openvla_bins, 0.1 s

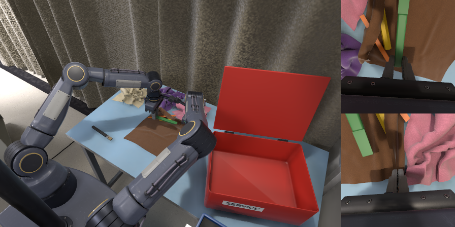R 97 57 1112, -2 53 85, 53 -72 45, 1. L -80 11 1117, -2 69 73, -40 66 -64, 15. Base. Camera 868, 0 -70 -72

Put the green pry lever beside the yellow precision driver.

128 128 128 128 128 128 0 131 130 130 128 134 136 22 128 128 128
